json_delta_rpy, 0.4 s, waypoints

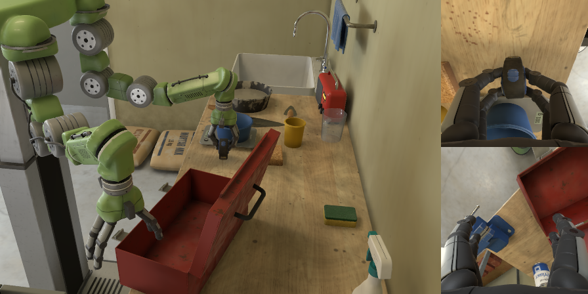R 428 -548 1108, 0 0 -100, 69 72 0, 126, tips 18 -74 147, 18 74 147, -18 74 147, -18 -74 147. L 547 170 967, 0 0 -100, -100 -1 0, 25, tips 19 18 146, 18 -23 146, -18 -19 146, -18 22 145. Camera 731 -1241 1770, -12 86 -50, 99 14 1

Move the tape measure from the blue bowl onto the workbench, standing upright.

{"left": {"position": {"x": 17.5, "y": -52.1, "z": 2.0}, "grip": 0.08, "thumb": {"thumb_x": -0.1, "thumb_y": -30.0, "thumb_z": -15.8}, "index": {"index_x": 0.0, "index_y": 42.0, "index_z": -23.4}, "middle": {"middle_x": 0.0, "middle_y": 41.1, "middle_z": -24.2}, "ring": {"ring_x": 0.0, "ring_y": -40.0, "ring_z": -22.0}}}
